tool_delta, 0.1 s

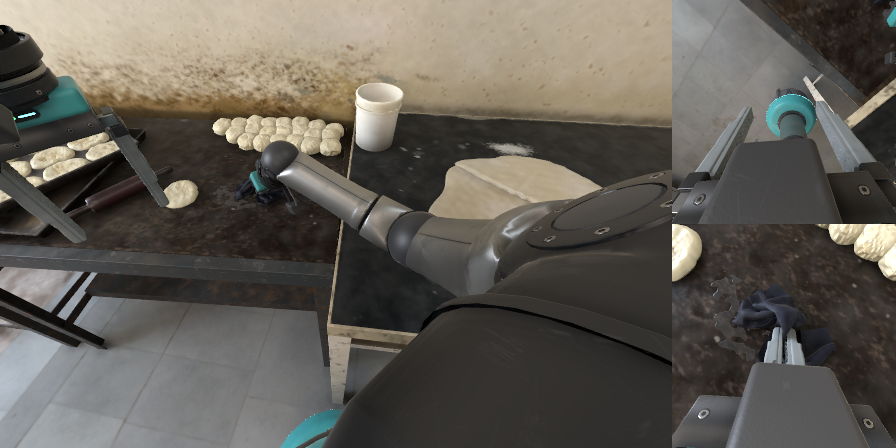R -185 460 514, -39 76 52, 81 2 58, 4. L -257 232 217, 0 100 0, 78 0 62, 80. Camera 1258, 0 76 65, 100 0 0

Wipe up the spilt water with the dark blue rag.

R495452499500498500496 L500500500
